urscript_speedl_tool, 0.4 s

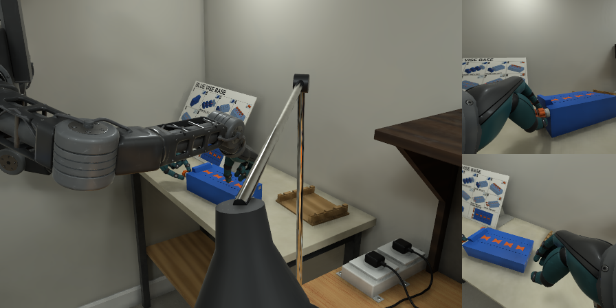R 9 450 1050, -24 93 29, 77 0 64, 20, tips 15 29 124, 24 64 125, 6 64 125, -10 40 66. L -156 540 1297, 75 63 -17, -61 57 -56, 10, tips 15 -28 125, 15 -63 126, 7 -44 70, -10 -41 62. Base. Camera 595, 0 34 94, 100 0 0

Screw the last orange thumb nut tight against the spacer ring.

speedl(in_tool([0.000, 0.000, 0.000, 0.00, 0.00, 0.00]), a=5) # right
rq_move(200) # right
set_thumb([0.000, 0.000, 0.000]) # right
set_index([0.000, 0.000, 0.000]) # right
set_middle([0.000, 0.000, 0.000]) # right
set_ring([0.000, 0.000, 0.000]) # right
speedl(in_tool([-0.002, -0.004, 0.002, -0.70, 0.00, -0.58]), a=5) # left
rq_move(214) # left
set_thumb([-0.002, 0.007, 0.000]) # left
set_index([0.000, -0.007, 0.000]) # left
set_middle([0.000, 0.000, 0.000]) # left
set_ring([0.000, 0.000, 0.000]) # left
set_base([0.000, 0.000, 0.000])
